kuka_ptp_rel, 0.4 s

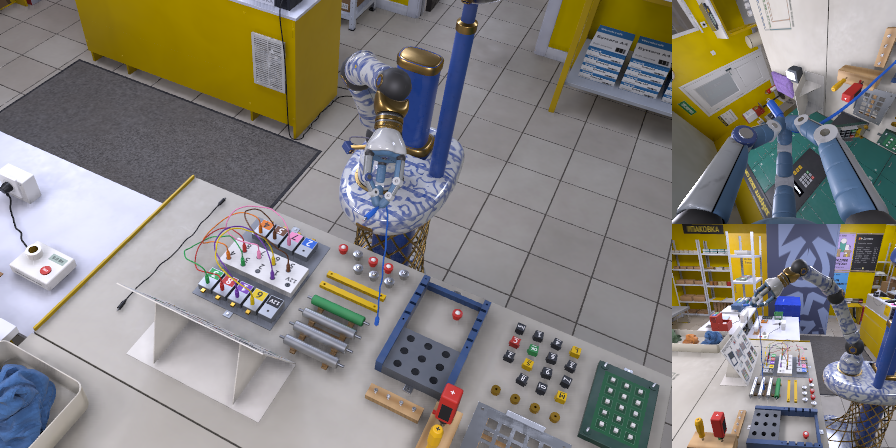R joints 25 25 82 61 -49 61 -100, 620 232 1449, 77 30 -56, -60 65 -47, 0, tips 0 -4 147, 7 4 148, -6 4 148. Torso joints 574. Base. Camera 1518 589 2382, -62 -31 -72, -49 87 4

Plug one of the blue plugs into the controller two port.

PTP_REL {A1 5.45, A2 -2.73, A3 -1.92, A4 -0.05, A5 4.59, A6 -1.90, A7 15.91}
GRIP(7.0)
